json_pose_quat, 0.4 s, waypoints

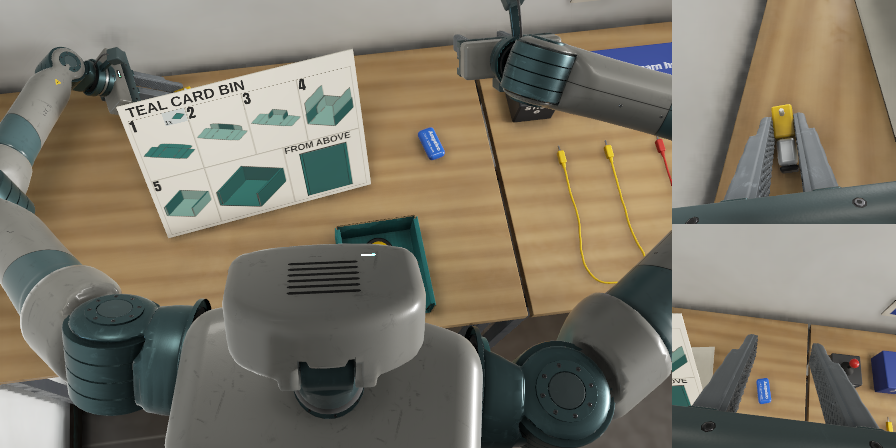R 620 -171 1200, 67 14 -73, 20 -98 0, 56. L 698 397 824, 32 -63 -71, -89 -45 0, 21. Base. Camera -34 -15 2096, 35 4 -94, 10 -99 0
{"right": {"position": [0.620, -0.171, 1.200], "rotation": [0.037, -0.925, -0.095, -0.365], "gripper": 0.056}, "left": {"position": [0.698, 0.397, 0.824], "rotation": [0.200, 0.788, -0.484, 0.324], "gripper": 0.021}, "base": [0.000, 0.000, 0.000]}

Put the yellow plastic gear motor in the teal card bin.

{"left": {"position": [0.673, 0.412, 0.977], "rotation": [0.194, 0.796, -0.470, 0.329], "gripper": 0.012}}
